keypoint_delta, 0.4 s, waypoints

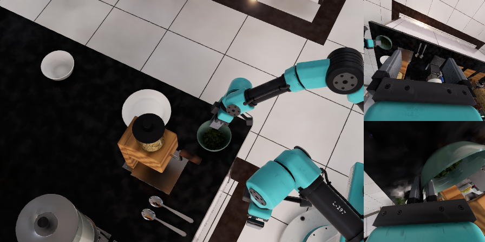R 68 1577 695, -45 85 -27, -9 -34 -93, 9. L 158 1158 274, 0 100 0, -32 0 -95, 94. Camera 1648, -3 91 41, 100 4 0

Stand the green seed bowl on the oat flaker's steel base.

R384518433479488508469490531 L500500500
